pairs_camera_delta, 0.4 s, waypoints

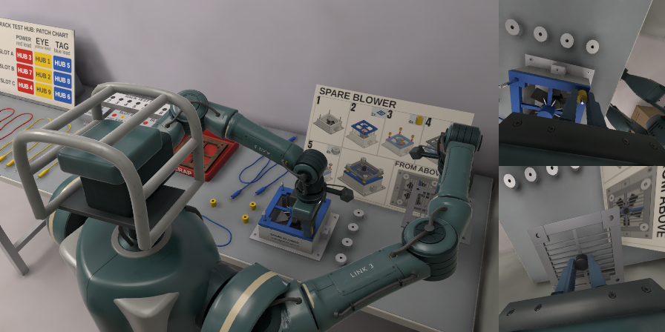R 456 99 1084, 7 74 67, 43 -63 65, 22. L 150 156 1138, 8 74 66, -44 62 -65, 17. Base. Camera 968, -7 -75 -66

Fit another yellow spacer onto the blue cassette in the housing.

R: position x=+0 y=+0 z=+0 grip=-9 | L: position x=+0 y=+4 z=+4 grip=-6 | base forward=+0 left=+0 turn_left=+0.0
